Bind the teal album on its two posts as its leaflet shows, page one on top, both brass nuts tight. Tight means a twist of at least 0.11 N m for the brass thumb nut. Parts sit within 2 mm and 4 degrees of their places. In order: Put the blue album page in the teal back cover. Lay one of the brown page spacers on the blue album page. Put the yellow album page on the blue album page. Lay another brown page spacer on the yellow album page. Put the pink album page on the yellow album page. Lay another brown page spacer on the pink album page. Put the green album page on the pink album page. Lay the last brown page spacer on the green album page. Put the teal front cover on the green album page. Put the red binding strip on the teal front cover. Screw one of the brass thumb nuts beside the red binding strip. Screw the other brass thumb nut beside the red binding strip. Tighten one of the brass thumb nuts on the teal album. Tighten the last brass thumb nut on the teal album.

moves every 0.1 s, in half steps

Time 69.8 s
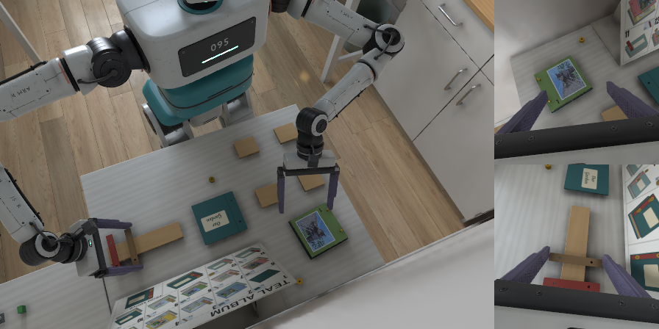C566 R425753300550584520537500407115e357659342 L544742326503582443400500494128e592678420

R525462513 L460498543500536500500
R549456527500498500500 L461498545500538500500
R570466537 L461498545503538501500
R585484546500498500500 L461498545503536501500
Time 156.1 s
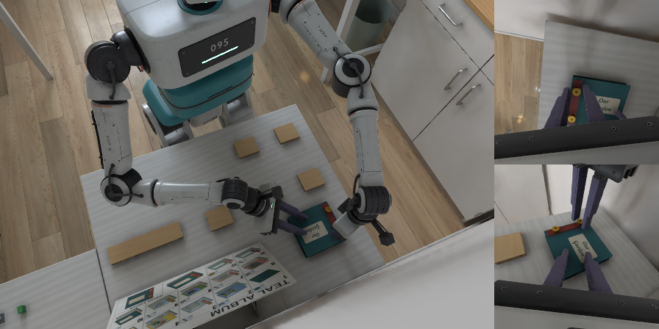C566 R545751316575566489485500401035e422719332 L571750312500600500433500426028e563670385

L500502500500384500500
L500502500500384500500
L500500500500384500500
L502500499500384500500
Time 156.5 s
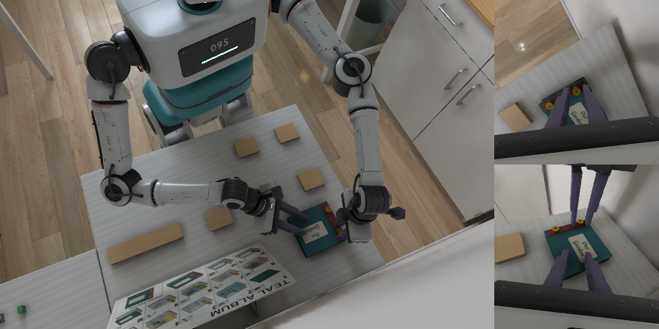C566 R545751316575566489485500401035e422719332 L571750312500600500514500401028e564669386

L502502499500384500500
L500502500500384500500
L497500499500384500500
L500500500500384500500
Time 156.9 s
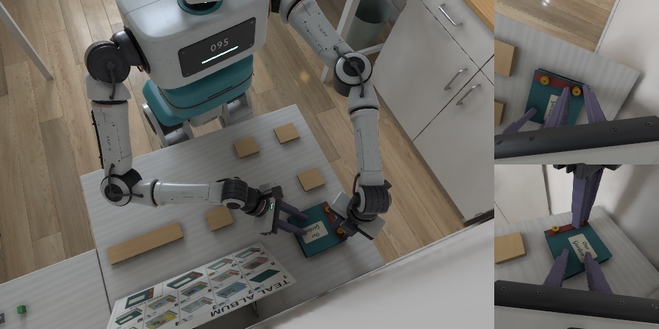C566 R545751316575566489485500401035e422719332 L571750312500600500585499448028e564669386

L500502500500410500500
L502502499500458500500
hold
hold
hold
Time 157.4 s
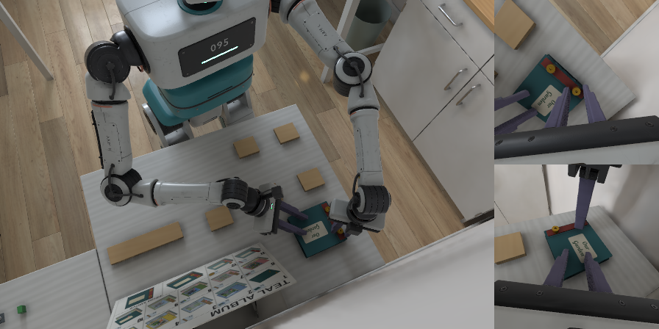C566 R545751316575566489485500401035e422719332 L571751312501600500597499475028e564669386

L500502500500500500472
hold
hold
hold
hold
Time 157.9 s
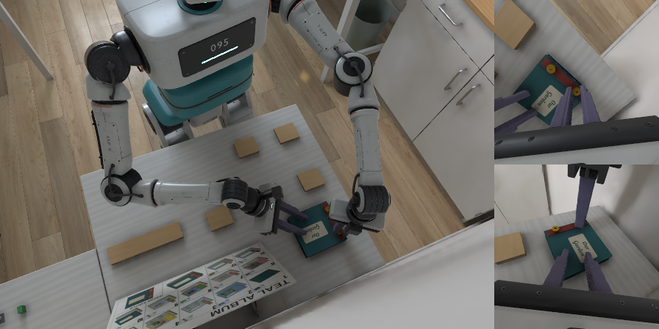C566 R545751316575566489485500401035e422719332 L571751312501600499597499475017e564669386

hold
L500500500503526501500
L500500500503572501500
L500500500500604500500
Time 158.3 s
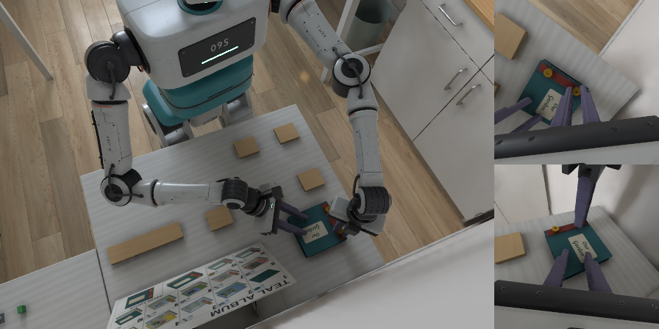C566 R545751316575566489485500401035e422719332 L571751312500600500588500452016e563669385

L500500500500616500500
L500500500500616500500
L500500500500616500500
L500500500500616500500
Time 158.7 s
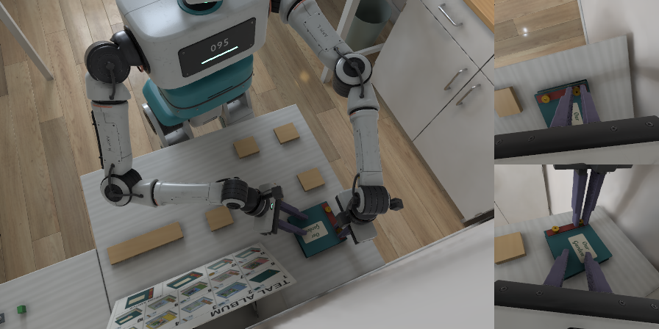C566 R545751316575566489485500401035e422719332 L571751312501600500519500402016e564669386

L500500500500616500500
L499500498501616502500
L501500497503616501500
L501500497500616500500
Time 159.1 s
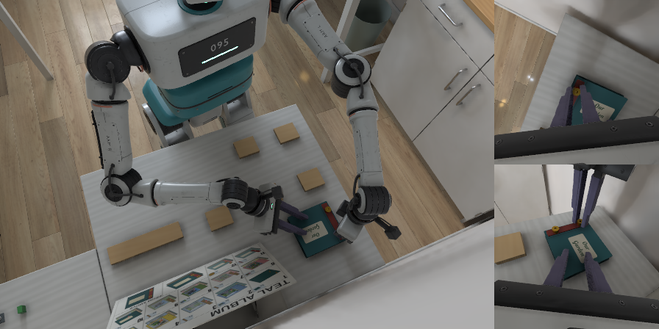C566 R545751316575566489485500401035e422719332 L571751312500600500445500416016e563670385

L502500499500616500500
L500500500500616500500
L500500500500616500500
L500500500500618500500
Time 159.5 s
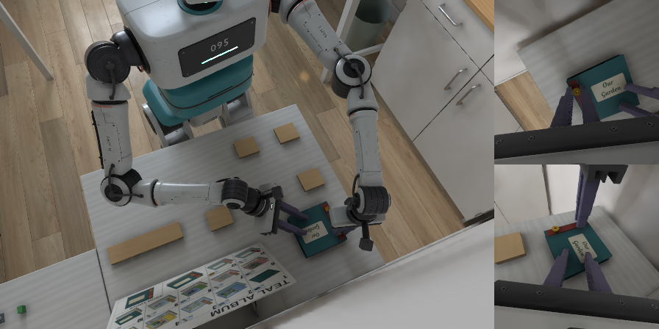C566 R545751316575566489485500401035e421719332 L571751312501600500400501500016e564670386

L500500500500618500500
L500500500501616502500
L499500498501616502500
L499500498500616500500
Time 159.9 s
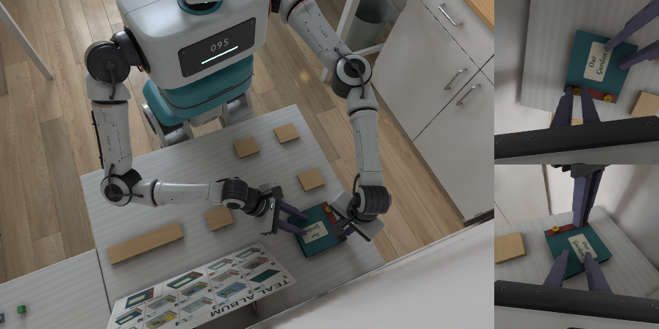C566 R545751316575566489485500401035e422719332 L571751312500600500437500577016e564671386

L500500500500616500500
L500500500500616500500
L500500500500616500500
L500500500502616499500
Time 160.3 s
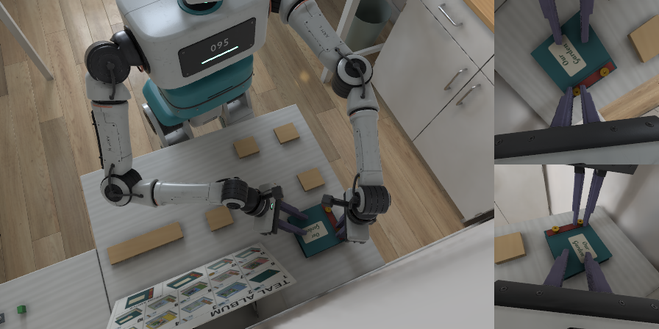C566 R545751316575566489485500401035e422719332 L571751312500600500508500600016e564671386

L500500500502616499500
L500500500500616500500e495494498
Re502498504 L500500500500616500500
L500500500500590500512
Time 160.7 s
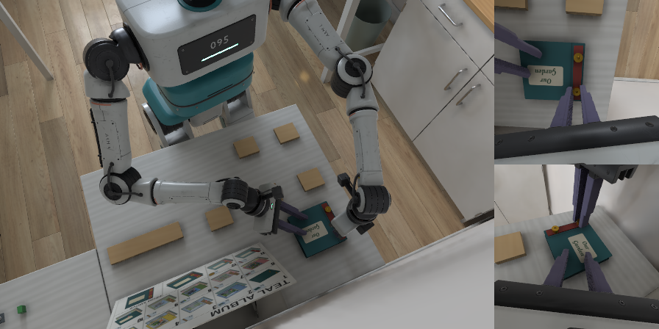C566 R545751316574566489485500401035e421718333 L571751312501600499588500548016e564671386

L500500500502544499500
hold
hold
hold
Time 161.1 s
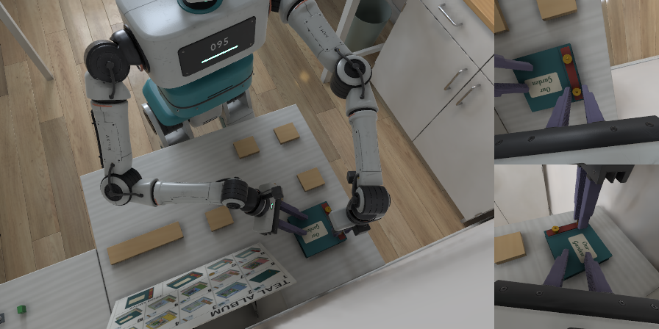C566 R545751316575566489485500401035e421719332 L571751312501600500595499530028e564671386

hold
L501500497500474500500
L501500497500428500500
L500502500500394500500
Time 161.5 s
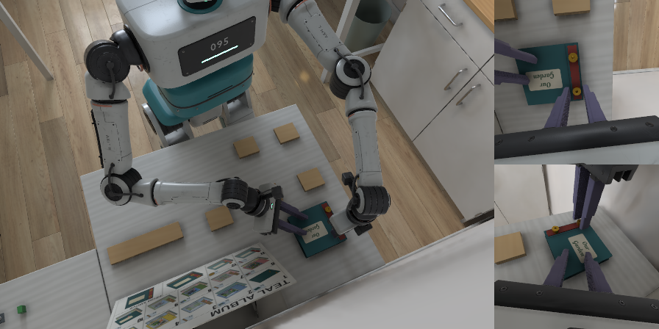C566 R545751316575566489485500401035e421719332 L571751312501600500585499553028e563671386

L501502502500384500500e503492501
L503502501498384501500
L501500497498384501500
L499500498500384500500
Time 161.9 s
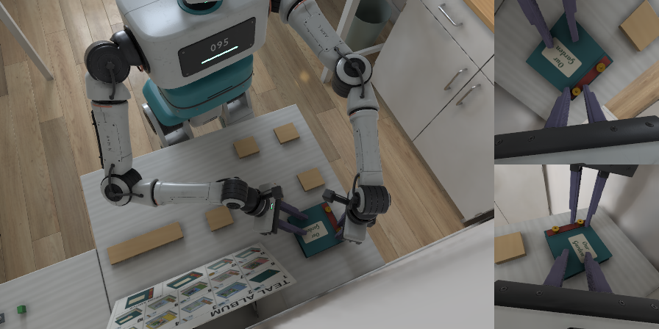C566 R545751316575566489485500401035e422719332 L571751312501600500524500597028e564670386

L500500500500384500500
L500502500500384500500
L502502499498384501500
L499502498500384500500
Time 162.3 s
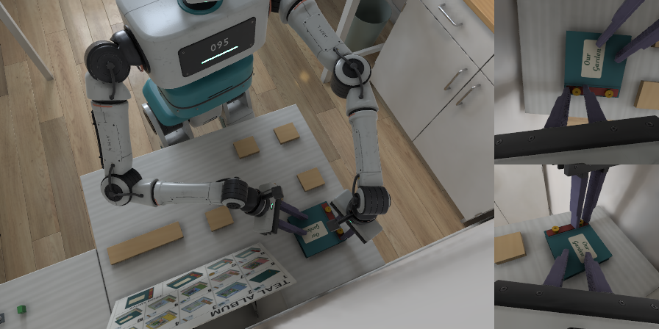C566 R545751316575566489485500401035e422719332 L571751312500600500432500574028e563670386

L502500499500384500500
L500500500500384500500
L502500499500384500500
L502502499500384500500
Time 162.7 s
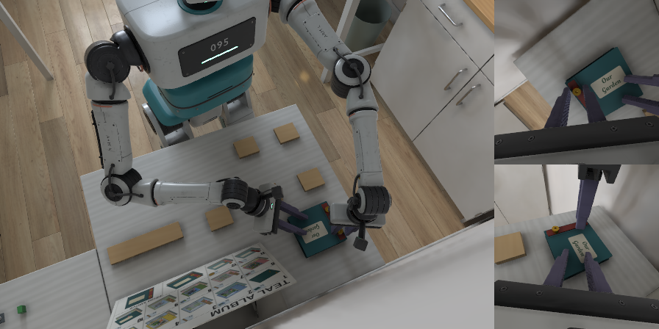C566 R545751316575566489485500401035e422719332 L571751312500600500400500495028e563670385

L500502500499384498500
L500502500499384498500
L502500499500384500500
L500500500500384500500
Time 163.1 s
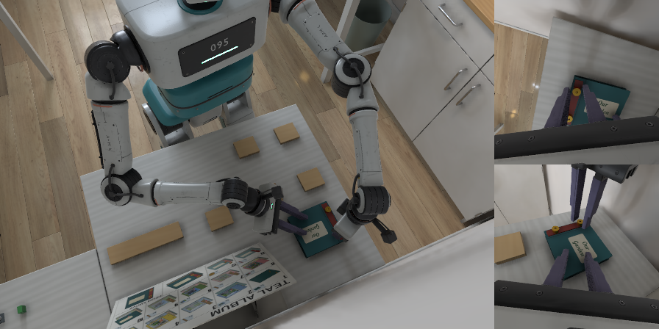C566 R545751316575566489485500401035e422719332 L571751312501600500432500427028e563670385

L499500498500384500500
L499500498500384500500
L500502500500384500500
L500502500500386500500
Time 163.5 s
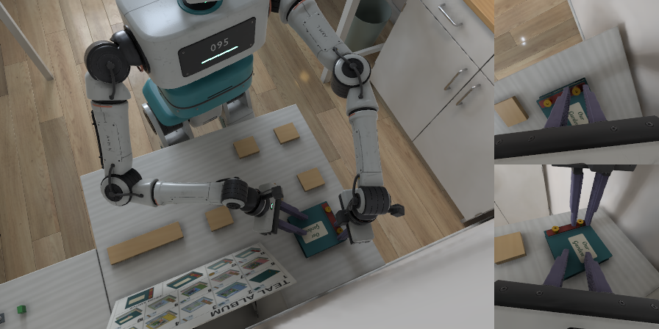C566 R545751316575566489485500401035e422719332 L571751312500600500513500401028e563670385

L502500499500384500500
L502500499500384500500
L500500500500384500500
L500502500500410500500
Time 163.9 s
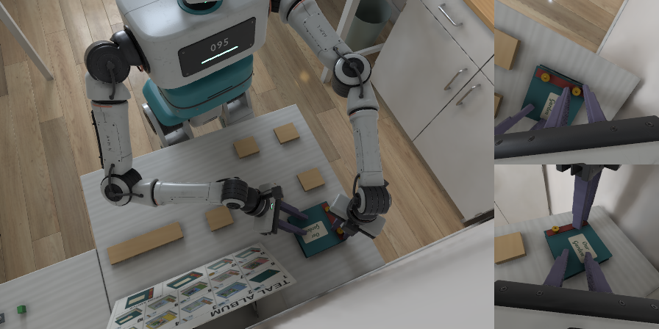C566 R545751316575566489485500401035e422719332 L571751312500600500585500447028e563669385

L500502500500458500500
L500502500500490500500
hold
hold
hold
